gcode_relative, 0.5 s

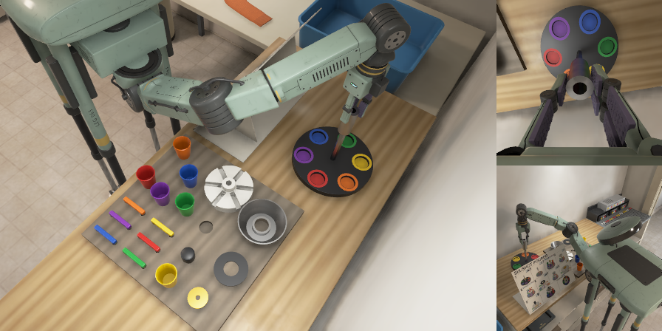R 695 309 1110, 0 0 -100, 0 100 0, 32. Base. Camera 958 -302 1826, -37 37 -85, 67 74 4

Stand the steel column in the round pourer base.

G91 G1 X-0.1 Y0.2 Z-13.0 A0.0 B0.0 C0.0 S23.9
